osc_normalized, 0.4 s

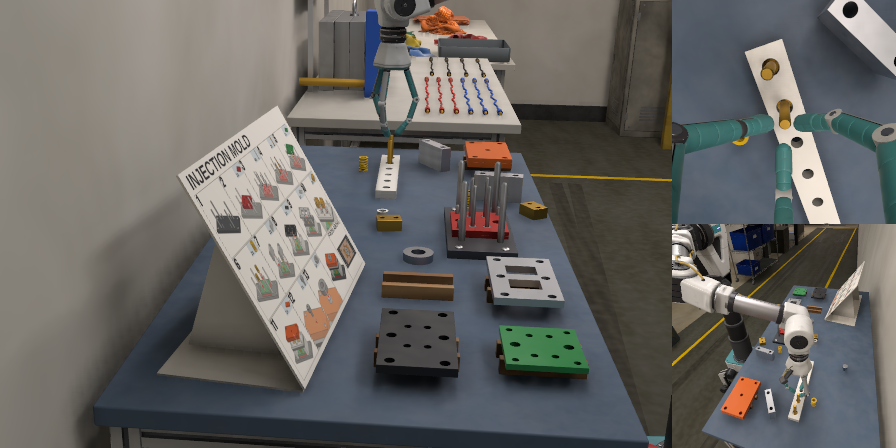R 597 -552 96, 0 0 -100, -61 79 0, 21, tips 0 -17 199, 14 8 199, -15 8 200. Base. Camera 672 1365 532, 2 -94 -33, -100 -3 1

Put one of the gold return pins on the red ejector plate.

[-0.003, -0.001, -0.120, 0.000, 0.000, 0.000, 0.76, 0.000, 0.000, 0.000, 0.000, 0.000, 0.000, 0.000, 0.000, 0.000, 0.000, 0.000, 0.000]
